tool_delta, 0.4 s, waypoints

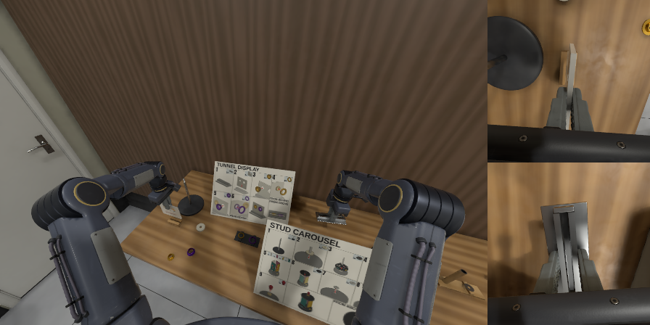R 407 642 463, 0 100 0, -16 0 -99, 22. L -364 631 512, 0 100 0, -33 0 -94, 5. Base. Camera 774, 0 59 81, 100 0 0

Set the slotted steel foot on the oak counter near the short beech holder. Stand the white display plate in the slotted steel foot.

R424558383499500500478 L499500497500500500495 B500500500
